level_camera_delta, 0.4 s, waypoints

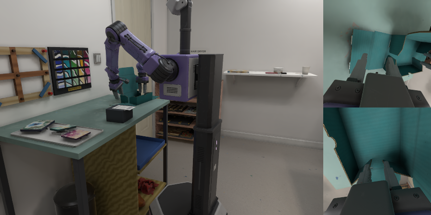R -158 312 1695, -1 100 0, -89 -1 46, 33. L -300 294 1455, 8 87 48, 42 -47 78, 46. Base. Camera 383, 0 26 97, 100 0 0

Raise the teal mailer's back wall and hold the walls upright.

R499503500500500500499 L515506536506496503548 B500500500
